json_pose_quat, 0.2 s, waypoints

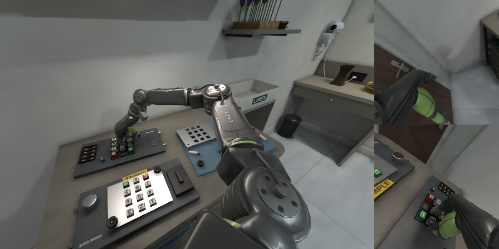R 558 -292 49, 0 0 -100, 54 84 0, 11, tips 16 29 124, 16 64 125, 7 45 63, -10 42 56, -22 42 51. L 386 445 226, 0 0 -100, -100 0 0, 96, tips 15 12 123, 21 -106 124, 4 -106 125, -13 -107 122, -28 -104 102. Base. Head -54 35. Camera 73 -71 475, 48 -66 -58, -81 -58 0
{"right": {"position": [0.558, -0.292, 0.049], "rotation": [0.002, -0.279, -0.960, 0.001], "gripper": 0.011, "thumb": [0.016, 0.029, 0.124], "index": [0.016, 0.064, 0.125], "middle": [0.007, 0.045, 0.063], "ring": [-0.010, 0.042, 0.056], "little": [-0.022, 0.042, 0.051]}, "left": {"position": [0.386, 0.445, 0.226], "rotation": [0.001, 0.707, -0.707, 0.000], "gripper": 0.096, "thumb": [0.015, 0.012, 0.123], "index": [0.021, -0.106, 0.124], "middle": [0.004, -0.106, 0.125], "ring": [-0.013, -0.107, 0.122], "little": [-0.028, -0.104, 0.102]}, "base": [0.000, 0.000, 0.000], "head": [-0.948, 0.614]}

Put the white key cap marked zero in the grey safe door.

{"right": {"position": [0.553, -0.299, 0.067], "rotation": [0.003, -0.287, -0.958, 0.000], "gripper": 0.012, "middle": [0.007, 0.044, 0.069], "ring": [-0.010, 0.042, 0.059], "little": [-0.022, 0.041, 0.054]}, "base": [0.000, 0.001, 0.000]}
